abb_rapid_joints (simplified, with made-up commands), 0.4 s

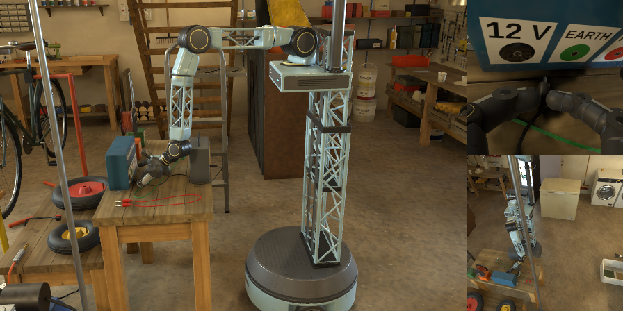R joints -20 81 5 91 51 -49 60, 810 167 17, 71 -30 -64, -20 -95 22, 5, tips 0 -17 160, 30 94 177, 0 11 161, -30 95 176. Torso joints 787. Base. Camera 488 2017 833, -6 -93 -36, -100 7 -2
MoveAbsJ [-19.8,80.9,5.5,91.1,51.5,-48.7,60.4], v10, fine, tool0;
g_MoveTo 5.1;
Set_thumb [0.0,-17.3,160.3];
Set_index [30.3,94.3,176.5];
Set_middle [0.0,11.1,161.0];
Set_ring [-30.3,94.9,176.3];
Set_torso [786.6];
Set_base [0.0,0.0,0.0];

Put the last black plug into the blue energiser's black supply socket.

MoveAbsJ [-19.7,80.9,5.5,91.1,51.3,-48.7,60.6], v10, fine, tool0;
g_MoveTo 10.4;
Set_thumb [0.0,-20.7,160.1];
Set_index [30.3,93.3,176.5];
Set_middle [0.0,14.5,161.2];
Set_ring [-30.3,93.8,176.3];
